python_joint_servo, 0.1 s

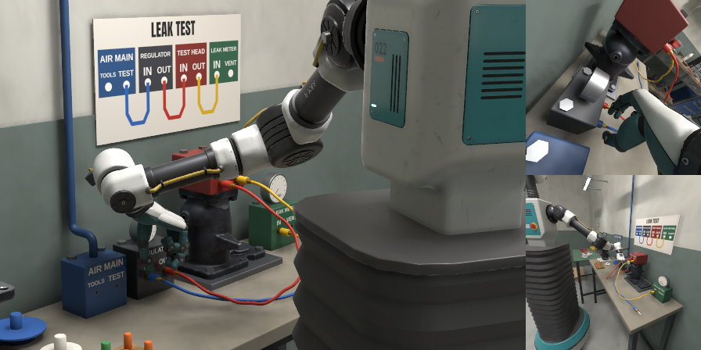R joints -10 55 80 38 -107 149, 192 -634 876, -1 1 -100, -93 -37 0, 33, tips 15 23 124, 24 71 125, 6 71 125, -10 40 66, -22 40 59. Torso joints 452. Base. Camera 564 889 1411, -35 -91 -22, -94 35 1
arm.servo_j([-0.171, 0.959, 1.397, 0.669, -1.870, 2.607])
arm.gripper.move(0.033)
arm.move_thumb(0.015, 0.023, 0.124)
arm.move_index(0.024, 0.071, 0.125)
arm.move_middle(0.006, 0.071, 0.125)
arm.move_ring(-0.010, 0.040, 0.066)
arm.move_little(-0.022, 0.040, 0.059)
torso.move(0.452)
base.move(0.000, 0.000, 0.000)

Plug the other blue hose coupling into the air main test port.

arm.servo_j([-0.235, 1.006, 1.494, 0.728, -1.880, 2.553])
arm.move_index(0.023, 0.071, 0.125)
arm.move_little(-0.022, 0.039, 0.060)
